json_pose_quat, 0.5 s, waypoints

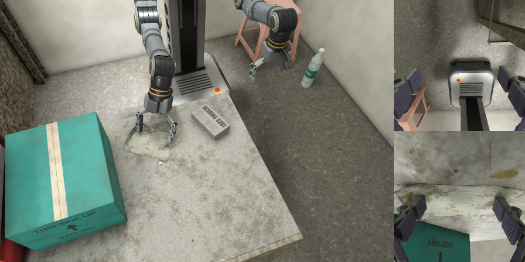R 692 -354 790, 40 -31 -86, 62 78 0, 97. L 596 96 829, 0 0 -100, 0 -100 0, 106. Camera 1212 -388 1590, -52 18 -84, 32 95 1
{"right": {"position": [0.692, -0.354, 0.790], "rotation": [0.247, 0.319, 0.911, -0.086], "gripper": 0.097}, "left": {"position": [0.596, 0.096, 0.829], "rotation": [0.001, -1.000, 0.000, 0.001], "gripper": 0.106}}

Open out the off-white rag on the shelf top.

{"right": {"position": [0.687, -0.351, 0.785], "rotation": [0.244, 0.321, 0.912, -0.083], "gripper": 0.096}, "left": {"position": [0.597, 0.096, 0.828]}}
